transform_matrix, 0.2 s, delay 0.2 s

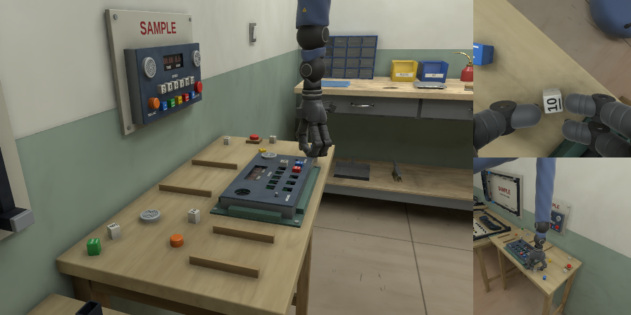R 13 -729 23, 3 5 -100, 63 78 5, 22, tips 0 -23 159, 15 21 160, -15 21 160. Base. Camera 1023 -329 404, -78 -53 -34, -55 83 -2
matrix: -0.778 0.628 0.030 0.013 0.628 0.777 0.046 -0.729 0.005 0.054 -0.999 0.023; gripper: 0.022; thumb: 0.000 -0.023 0.159; index: 0.015 0.021 0.160; middle: -0.015 0.021 0.160
base: 0.000 0.000 0.000

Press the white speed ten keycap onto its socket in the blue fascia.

matrix: -0.778 0.628 0.030 0.013 0.628 0.777 0.045 -0.729 0.005 0.054 -0.999 0.023; gripper: 0.009; thumb: 0.000 -0.018 0.158; index: 0.015 0.015 0.160; middle: -0.015 0.015 0.160
